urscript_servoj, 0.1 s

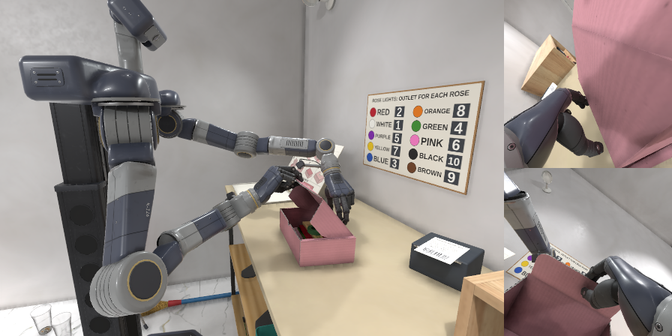R joints 75 34 -128 109 -100 -52 116, 487 -71 215, 96 20 -20, 20 4 98, 0, tips 16 42 123, 24 56 126, 9 53 126, -10 42 57, -22 42 51. L joints -1 74 -63 25 96 -71 -80, 636 -24 78, 9 -3 -100, 4 100 -3, 78, tips 15 0 124, 21 -93 126, 7 -94 125, -10 -40 66, -22 -39 60. Torso joints 565. Base. Camera 275 -779 414, 11 97 -21, 99 -11 -2
servoj([1.3135, 0.5916, -2.2312, 1.9051, -1.7411, -0.9061, 2.0331]) # right
rq_move(255) # right
set_thumb([0.016, 0.042, 0.123]) # right
set_index([0.024, 0.056, 0.126]) # right
set_middle([0.009, 0.053, 0.126]) # right
set_ring([-0.010, 0.042, 0.057]) # right
set_little([-0.022, 0.042, 0.051]) # right
servoj([-0.0098, 1.2880, -1.0947, 0.4278, 1.6675, -1.2312, -1.3899]) # left
rq_move(48) # left
set_thumb([0.015, 0.000, 0.124]) # left
set_index([0.021, -0.093, 0.126]) # left
set_middle([0.007, -0.094, 0.125]) # left
set_ring([-0.010, -0.040, 0.066]) # left
set_little([-0.022, -0.039, 0.060]) # left
set_torso([0.565])
set_base([0.000, 0.000, 0.0000])

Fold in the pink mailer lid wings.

servoj([1.2191, 0.5990, -2.2010, 1.7287, -1.9235, -1.0466, 2.2586]) # right
set_thumb([0.018, 0.061, 0.115]) # right
set_index([0.021, 0.043, 0.121]) # right
set_middle([0.005, 0.039, 0.118]) # right
set_ring([-0.010, 0.043, 0.056]) # right
set_little([-0.021, 0.041, 0.051]) # right
servoj([-0.0178, 1.2909, -1.0920, 0.4125, 1.6721, -1.2394, -1.4020]) # left
rq_move(47) # left
set_index([0.025, -0.094, 0.125]) # left
set_ring([-0.010, -0.040, 0.065]) # left
set_little([-0.021, -0.039, 0.060]) # left
set_base([0.000, 0.000, -0.0001])
